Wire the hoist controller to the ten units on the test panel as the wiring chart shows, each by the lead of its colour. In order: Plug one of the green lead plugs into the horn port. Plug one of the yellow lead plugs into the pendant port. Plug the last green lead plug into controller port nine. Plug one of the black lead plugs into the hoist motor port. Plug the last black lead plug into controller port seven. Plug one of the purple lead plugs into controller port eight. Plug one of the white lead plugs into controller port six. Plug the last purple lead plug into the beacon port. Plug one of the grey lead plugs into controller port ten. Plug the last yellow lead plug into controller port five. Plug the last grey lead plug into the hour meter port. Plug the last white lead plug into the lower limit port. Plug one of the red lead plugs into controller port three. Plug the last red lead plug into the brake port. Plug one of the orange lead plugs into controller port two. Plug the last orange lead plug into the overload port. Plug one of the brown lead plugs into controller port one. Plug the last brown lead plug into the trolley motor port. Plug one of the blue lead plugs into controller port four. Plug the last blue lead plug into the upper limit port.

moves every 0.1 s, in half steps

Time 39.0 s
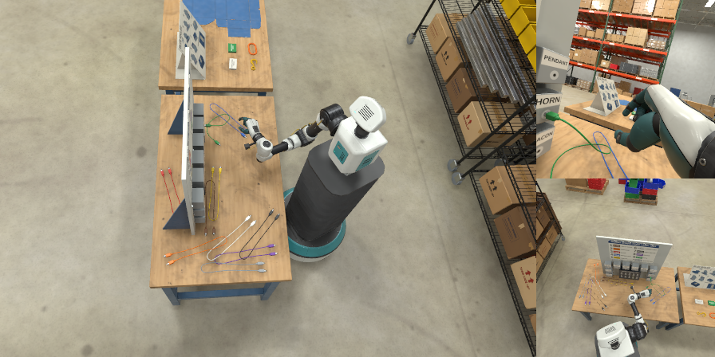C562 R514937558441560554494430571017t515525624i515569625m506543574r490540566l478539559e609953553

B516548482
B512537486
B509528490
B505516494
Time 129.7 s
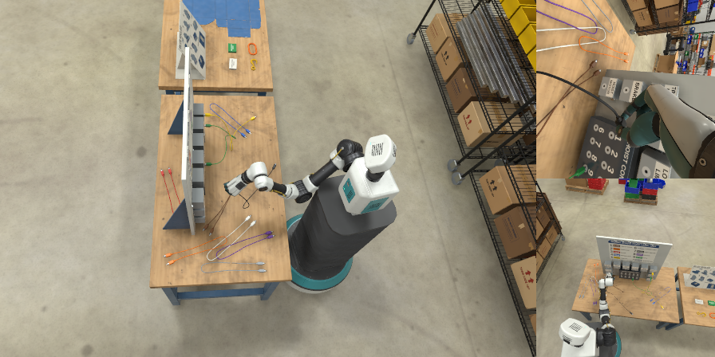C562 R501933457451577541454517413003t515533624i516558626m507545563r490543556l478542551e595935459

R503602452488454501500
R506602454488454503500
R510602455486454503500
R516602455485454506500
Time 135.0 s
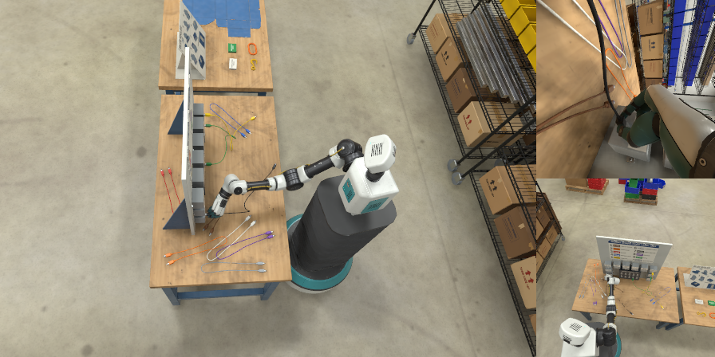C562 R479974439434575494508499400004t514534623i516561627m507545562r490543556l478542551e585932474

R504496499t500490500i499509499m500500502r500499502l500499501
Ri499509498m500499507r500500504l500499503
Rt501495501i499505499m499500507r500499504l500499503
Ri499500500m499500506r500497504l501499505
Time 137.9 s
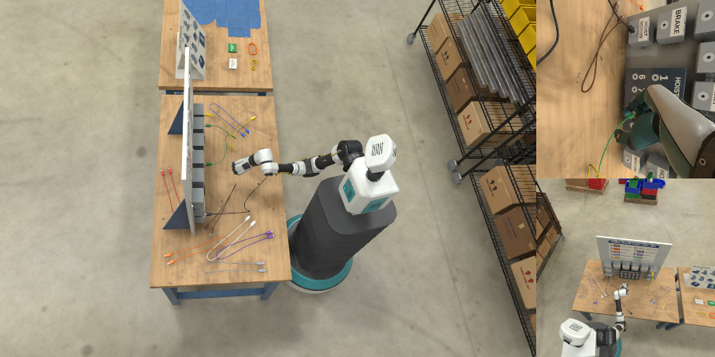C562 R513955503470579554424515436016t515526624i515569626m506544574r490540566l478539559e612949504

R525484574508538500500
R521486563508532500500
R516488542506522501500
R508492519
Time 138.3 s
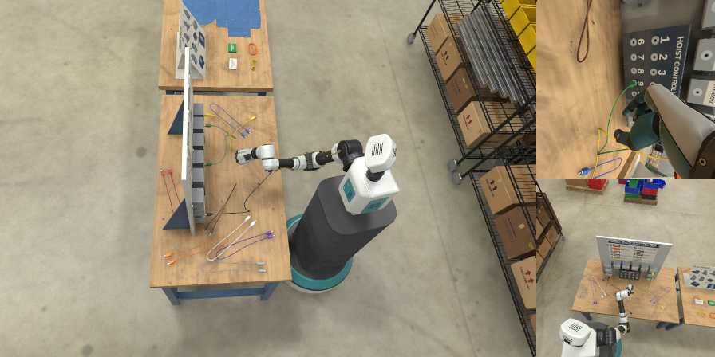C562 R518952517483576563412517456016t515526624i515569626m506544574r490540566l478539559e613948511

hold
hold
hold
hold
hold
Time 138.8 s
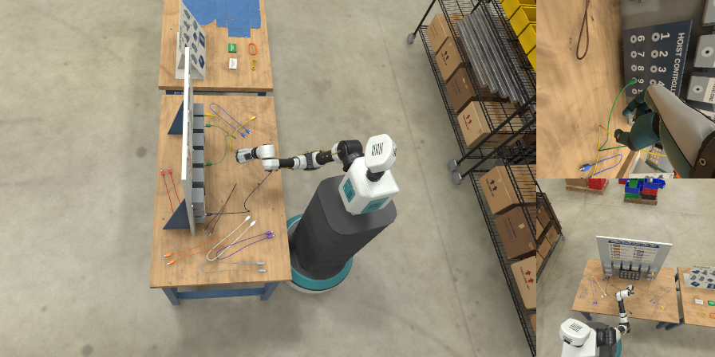C562 R518952518484575564411517457016t515526624i515569626m506544574r490540566l478539559e613948511

R500498500
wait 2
R501496498
hold
B501504500
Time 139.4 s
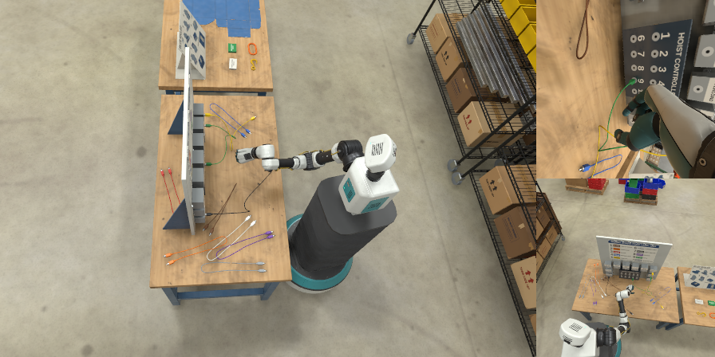C562 R518952518484575564411517457016t515526624i515569626m506544574r490540566l478539559e613947511

B504517501
B507531502
B509541502
B509540502
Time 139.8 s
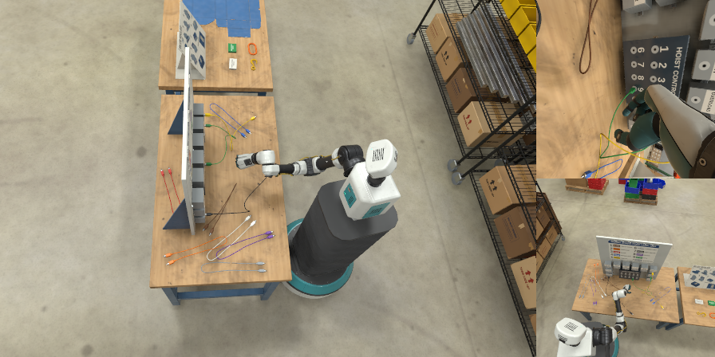C562 R518952506484576563412517457016t515526624i515569626m506544574r490540566l478539559e614948499

B507530502
B504514501
hold
hold
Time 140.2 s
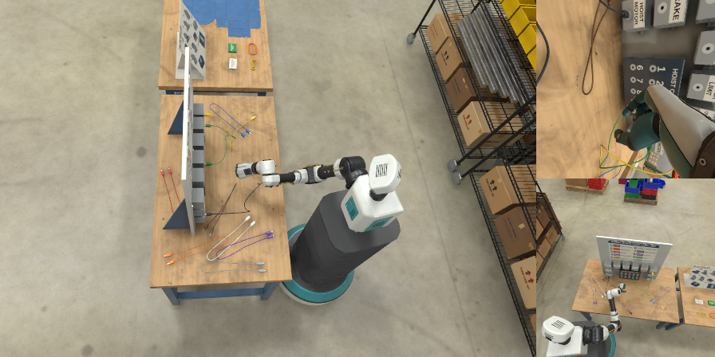C562 R518952496484575564412518457016t515526624i515569626m506544574r490540566l478539559e614947492

hold
hold
hold
hold
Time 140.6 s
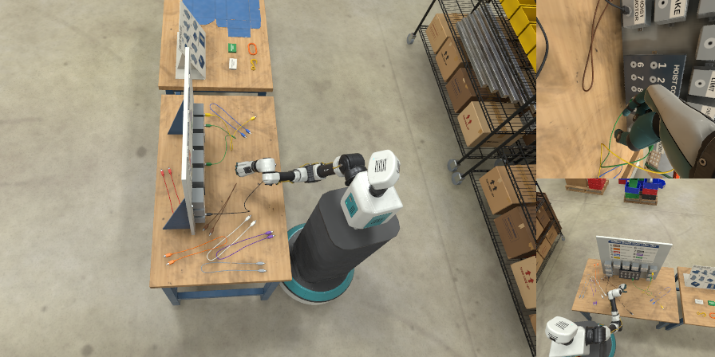C562 R518952497484575564412517456016t515526624i515569626m506544574r490540566l478539559e614948491

hold
hold
hold
R506498501500502500500
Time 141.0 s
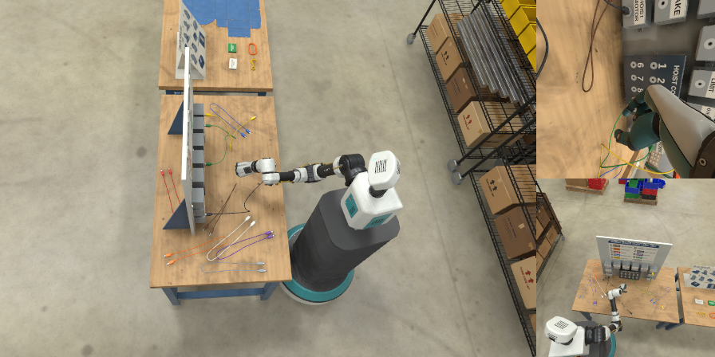C562 R518952497484576563412517456016t515526624i515569626m506544574r490540566l478539559e614947492

R522502507500512502500
R543508519501524504500
R560514530501536504500
R572518537503542505500
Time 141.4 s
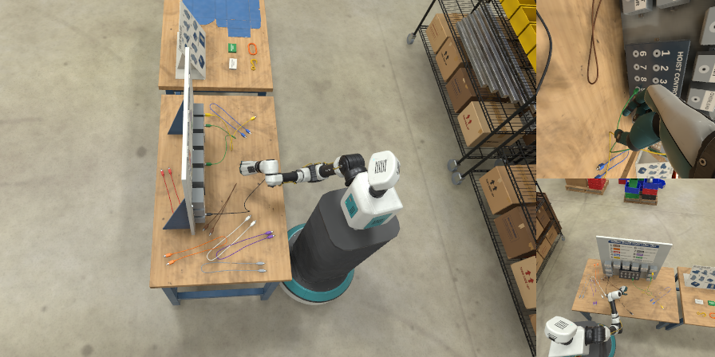C562 R524954500490575565407516467016t515526624i515569626m506544574r490540566l478539559e619949494

R579520540504546507500
R583520541504548507500
R585520540504548507500
R587522540506548509500
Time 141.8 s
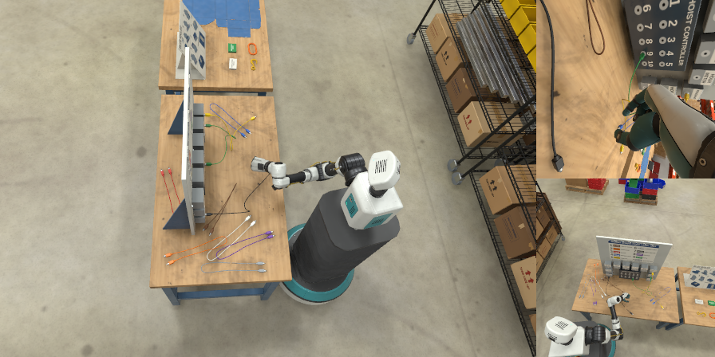C562 R544959510511574566401511504016t515526624i515569626m506544574r490540566l478539559e632950498

R586522538506548509500
R584522536506546509500
R574524530508540508500
R561530523508532506500
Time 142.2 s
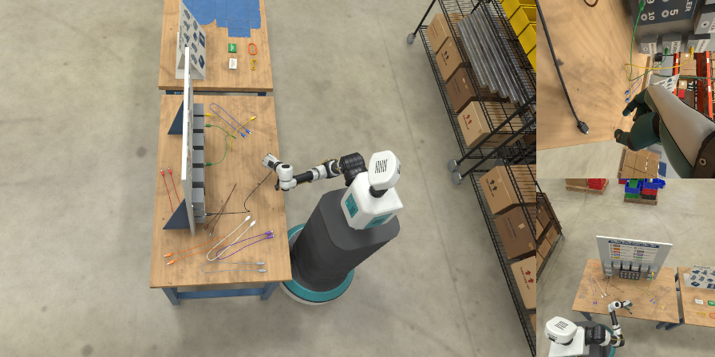C562 R562965518526573564407502536016t515526624i515569626m506544574r490540566l478539559e644949502

R536540513505520503500
R515544505
R502528500
R500510498500500500500
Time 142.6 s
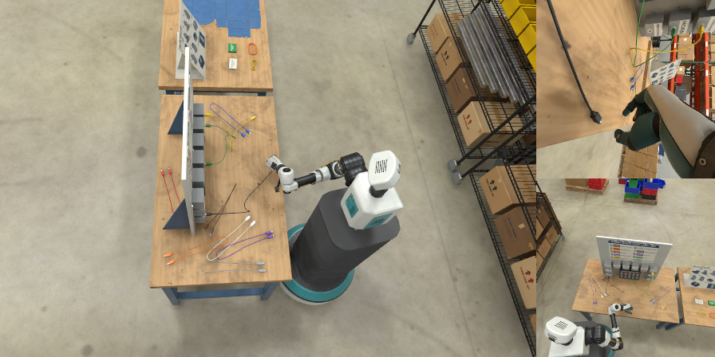C562 R567973520531572563410500544016t515526624i515569626m506544574r490540566l478539559e649950501

hold
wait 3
R499498496
R497498497
hold
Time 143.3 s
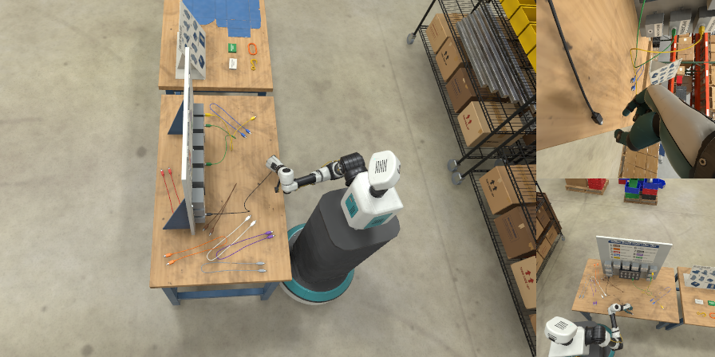C562 R566973520531572562410500544016t515526624i515569626m506544574r490540566l478539559e649950500

hold
hold
R500508500
R500518502500502500500
R501528504
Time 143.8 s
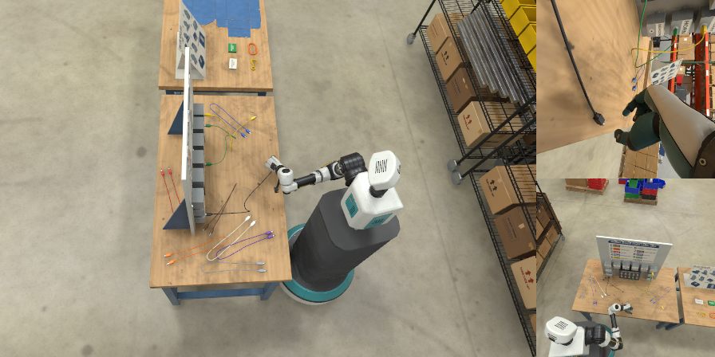C562 R566975520531572562410500544016t515526624i515569626m506544574r490540566l478539559e649950500

R501530506
R501534506
R501534504
R500530502
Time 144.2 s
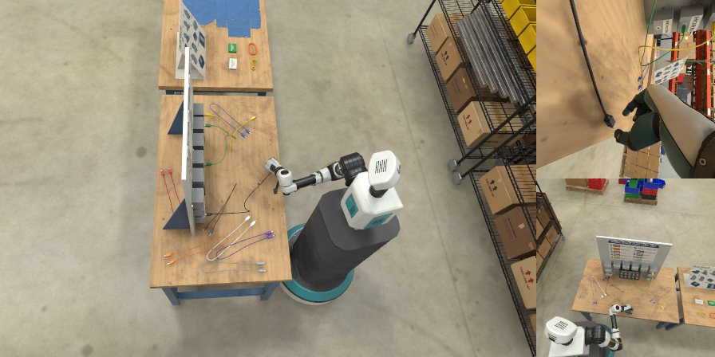C562 R566982522531572562411500545016t515526624i515569626m506544574r490540566l478539559e650950499

R500524502
R500520500
R500516500
hold
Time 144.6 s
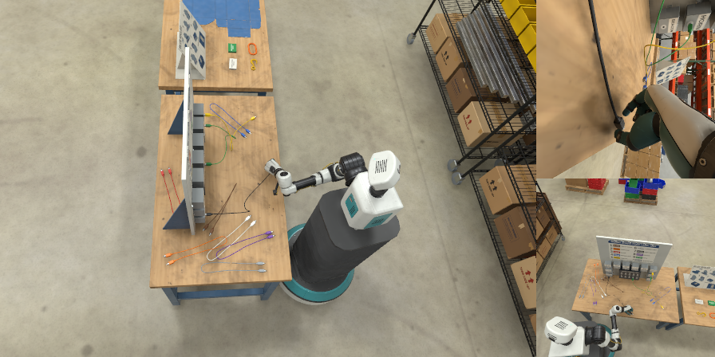C562 R566988522531572562411500545016t515526624i515569626m506544574r490540566l478539559e651951498

hold
hold
Rt500505500i500494500
hold
Rt500505500i501493500
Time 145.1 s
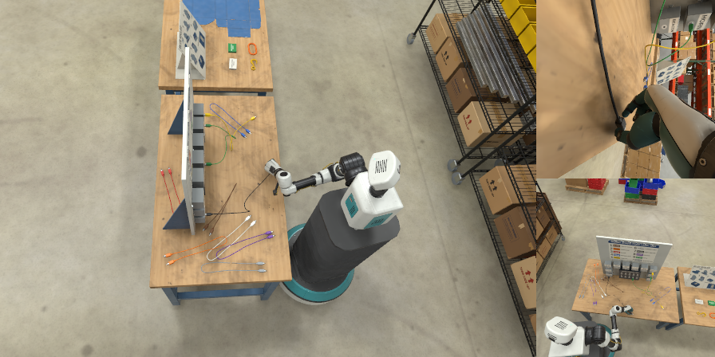C562 R566988522531572562411500545010t515529624i515565626m506544574r490540566l478539559e651951498

Rt500504500i501493500
Rt500504500i501494500
Rt500504500i501493500
Rt500503499i500495498
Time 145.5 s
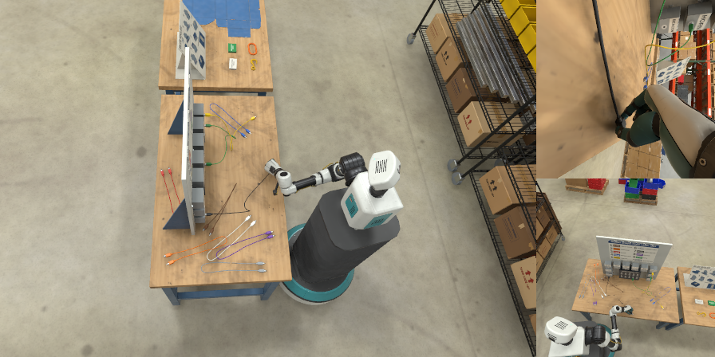C562 R566988522531572562411500545005t515532625i516559627m506544574r490540566l478539559e651951498

Rt500508497i501490496m500500498r500500498l501500499
Rt501514495i502486494m500500497r500500497l501500497
Rt501515495m500500497r500500497
Rt502515495m500500497r500500497l501500497
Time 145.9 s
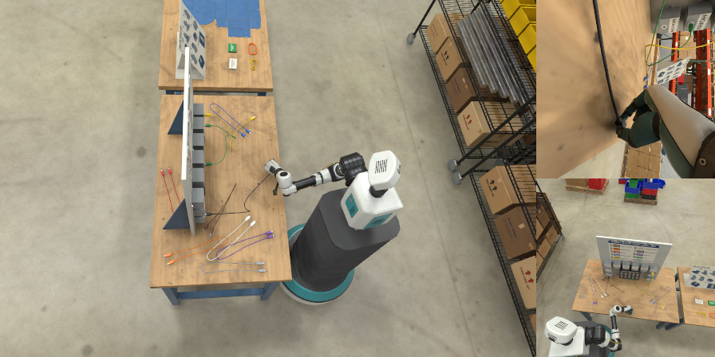C562 R566988522531572562411500545003t515532624i516557625m506544572r490540564l479539557e651951498

Rm500500497r500500497
Rm500500497r500500497l500500498
Ri503486495m500500497r500500497l500500498
hold
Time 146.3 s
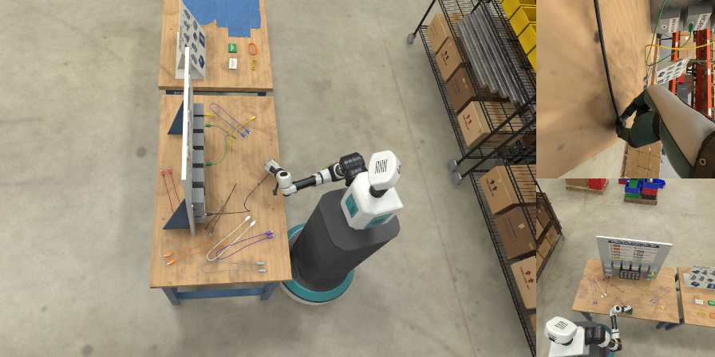C562 R566988522531572562411500545003t515533624i516558625m507544568r490540560l479539554e651951498

R500482498i502486495m500500497r500501497l500501498
R500456498
R490430494502494498500t502514496m500500497l500501498
R473414488505482495500
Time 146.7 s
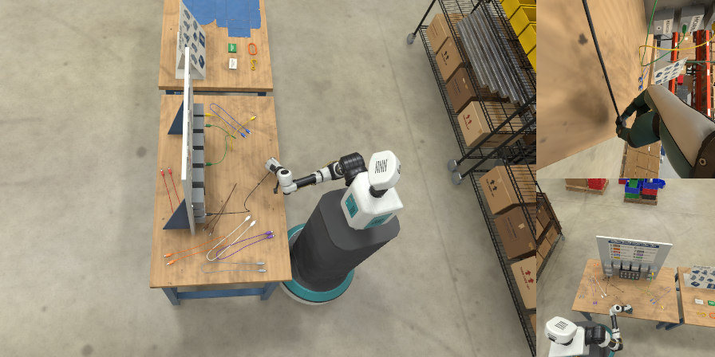C562 R566980522530572563410500543003t515533624i516558626m507544565r490541557l478540552e650950501

R456408479506470490500m500501498r499501499l500501499
R443406474508460488500
R436412471509454486500
R436424469509450484500r500502499
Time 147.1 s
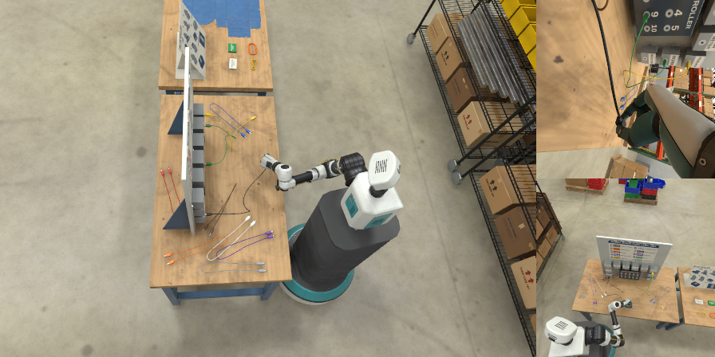C562 R554961518518566573402507518004t515533624i516558626m507545563r490542556l478541551e641949502

R438438469509448484500
R440452468509448484500
R442468468507450484500
R444476468507450484500
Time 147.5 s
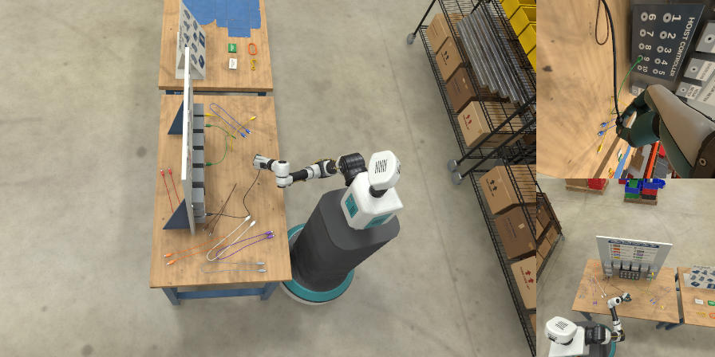C562 R541951512497561579403519482004t515533624i516558626m507545563r490543556l478541551e632949501

R444484468507448484500
R444490468507448484500
R445494467507448484500
R447498465507448486500
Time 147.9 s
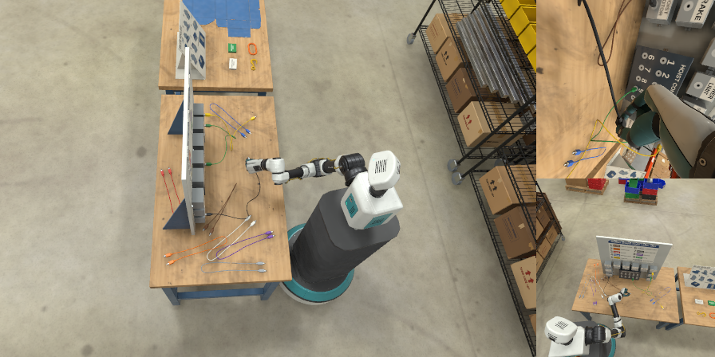C562 R528949506475558577419531450004t515533624i516558626m507545563r490543556l478541551e624947502

R447504467507448486500
R450508468507448486500
R450512468508446488500
R452518468508448488500
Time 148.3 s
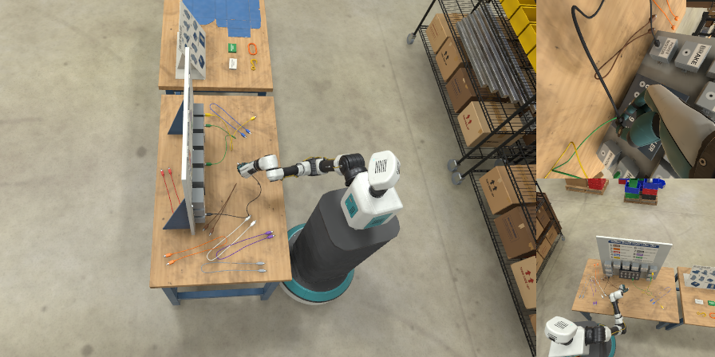C562 R516951499453558567447542426004t515533624i516558626m507545563r490543556l478541551e617945502

R454526469506448488500
R456534469506446488500
R461544472504446491500
R463554473502446491500
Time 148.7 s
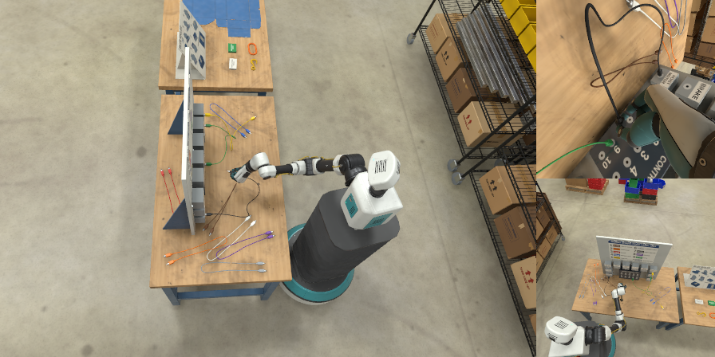C562 R505959492436560548482549414004t515533624i516558626m507545563r490543556l478541551e611943501

R460554478503454493500
R447542485501468496500
R439526491500482498500
R436514498
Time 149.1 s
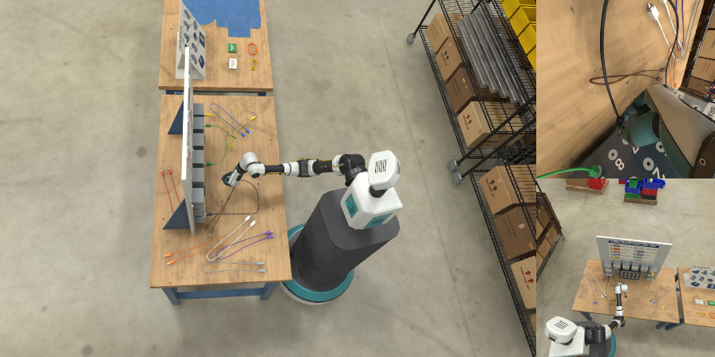C562 R494969488428562531505550413004t515533624i516558626m507545563r490543556l478541551e602940495

R440506499
R446502498
R462498496
R483496498
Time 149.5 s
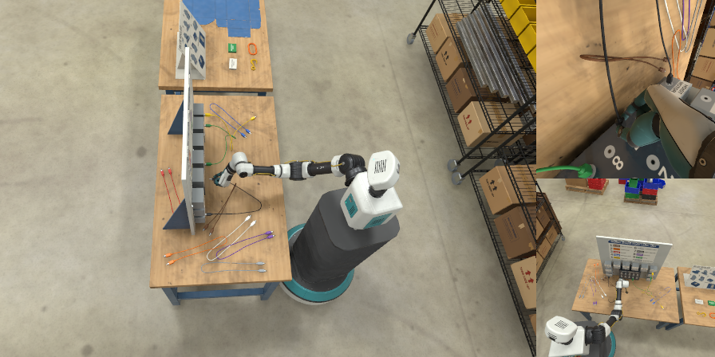C562 R482971488428562531506549413004t515533624i516558626m507545563r490543556l478541551e591935488

hold
hold
hold
hold
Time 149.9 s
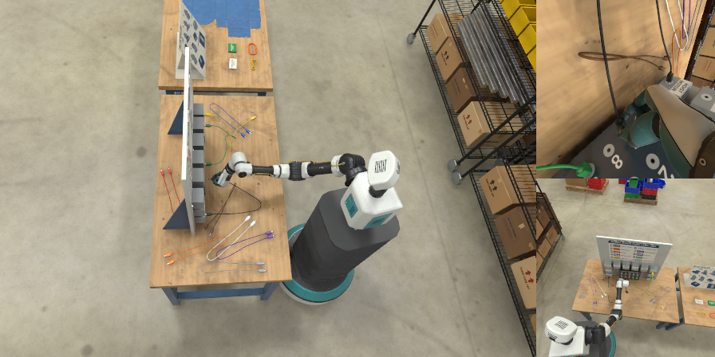C562 R482971488428562531506549413004t515533624i516558626m507545563r490543556l478541551e591935488

hold
R506496499
hold
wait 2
R496494499502498500500
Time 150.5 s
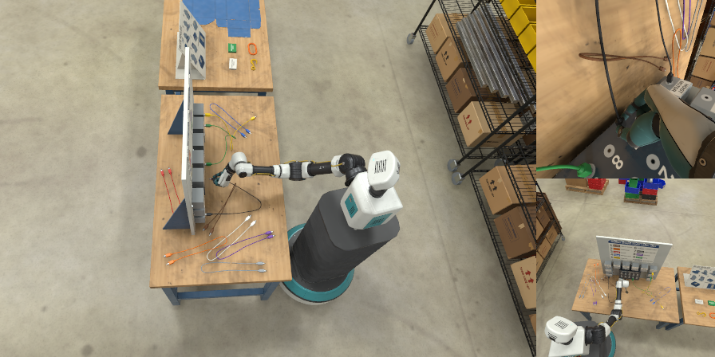C562 R482971488428562531506549413004t515533624i516558626m507545563r490543556l478541551e591935488

R491492498502496498500
R487492497501496496500
R489492496501498496500
R491494498502498498500
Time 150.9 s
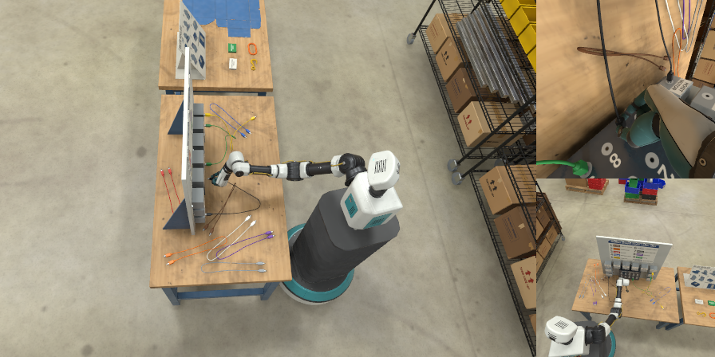C562 R480970488429564530509550414004t515533624i516558626m507545563r490543556l478541551e587932486

R493496497
R495496497
R493494497
R494494499
